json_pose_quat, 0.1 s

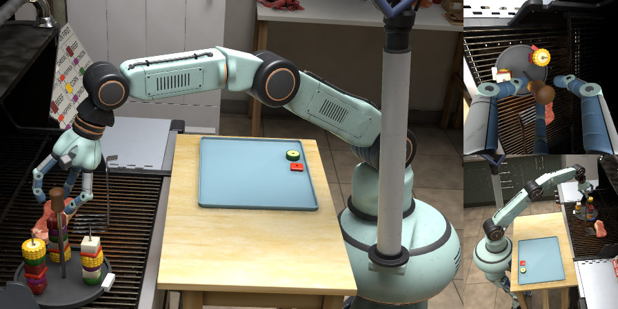R 531 530 1122, 30 28 -91, 93 -31 21, 49, tips 0 -33 146, 28 16 147, -28 16 147. Base. Camera -138 1460 1832, 28 -83 -47, -94 -35 6
{"arm": {"position": [0.531, 0.530, 1.122], "rotation": [0.022, -0.783, -0.586, -0.206], "gripper": 0.049, "thumb": [0.000, -0.033, 0.146], "index": [0.028, 0.016, 0.147], "middle": [-0.028, 0.016, 0.147]}, "base": [0.000, 0.000, 0.000]}

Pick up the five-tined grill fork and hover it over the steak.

{"arm": {"position": [0.529, 0.528, 1.129], "gripper": 0.048, "thumb": [0.000, -0.032, 0.146]}}
